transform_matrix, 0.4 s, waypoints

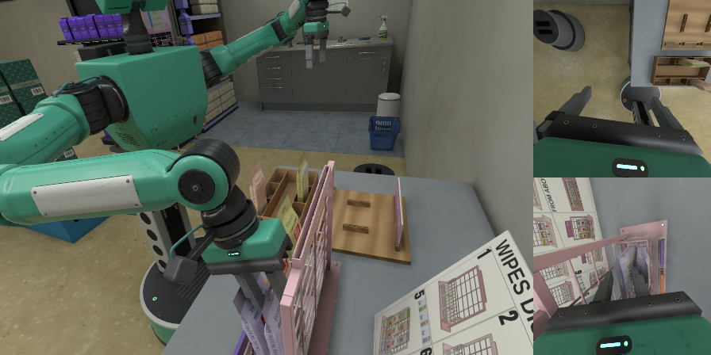R 727 -424 205, 35 0 -94, -92 -19 -34, 34. L 496 349 393, 0 0 -100, 0 -100 0, 110. Base. Camera 875 -636 562, -46 72 -51, 87 49 -9
right matrix: 0.179 -0.920 0.347 0.727 -0.981 -0.192 -0.002 -0.424 0.068 -0.341 -0.938 0.205; gripper: 0.034
left matrix: 1.000 0.000 -0.003 0.496 0.000 -1.000 0.000 0.349 -0.003 0.000 -1.000 0.393; gripper: 0.110
base: 0.000 0.000 0.000

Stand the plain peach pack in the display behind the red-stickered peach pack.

right matrix: 0.180 -0.921 0.346 0.715 -0.981 -0.192 -0.001 -0.412 0.068 -0.340 -0.938 0.250; gripper: 0.048
